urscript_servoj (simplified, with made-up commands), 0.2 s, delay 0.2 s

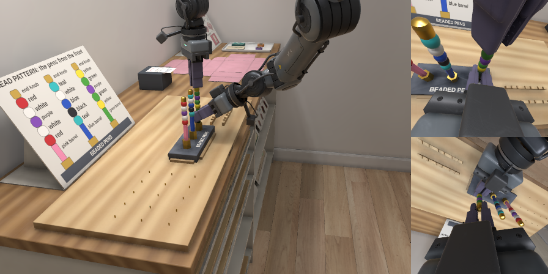R joints 62 22 -107 99 -66 -30 -48, 322 -75 187, 0 0 -100, -54 84 0, 13. L joints -8 -7 -63 55 51 -4 20, 322 -75 86, 84 -13 -53, -15 -99 0, 10. Torso joints 746. Base. Camera 65 935 502, 21 -88 -42, -98 -21 -4
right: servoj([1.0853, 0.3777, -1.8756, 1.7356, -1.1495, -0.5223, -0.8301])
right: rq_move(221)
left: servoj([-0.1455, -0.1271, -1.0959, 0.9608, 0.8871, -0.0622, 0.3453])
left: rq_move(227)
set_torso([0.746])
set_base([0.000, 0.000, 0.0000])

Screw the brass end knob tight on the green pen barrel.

right: servoj([0.9849, 0.4011, -1.7353, 1.7222, -1.2428, -0.5895, -0.0287])
right: rq_move(231)
left: servoj([-0.1486, -0.1230, -1.0986, 0.9730, 0.8896, -0.0689, 0.3387])
left: rq_move(255)
set_torso([0.744])
set_base([0.000, 0.000, -0.0002])
